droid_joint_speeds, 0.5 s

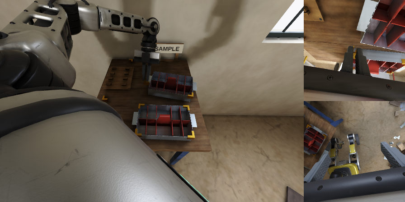R joints 155 42 -115 95 -42 108 -129, 338 -208 459, 0 0 -100, 0 -100 0, 110. L joints 95 63 -112 85 -63 92 -132, 376 345 94, -43 -25 -87, 50 -87 1, 7. Torso joints 381. Base. Head 42 54. Camera 94 49 465, 44 40 -81, 67 -74 0

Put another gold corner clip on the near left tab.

[0.00, 0.00, 0.00, -0.01, 0.00, 0.00, 0.00, 0.00, -0.03, -0.17, 0.01, -0.26, 0.04, 0.05, -0.08, 1.00, -0.001, 0.000, 0.000, 0.000, 0.00, 0.00]
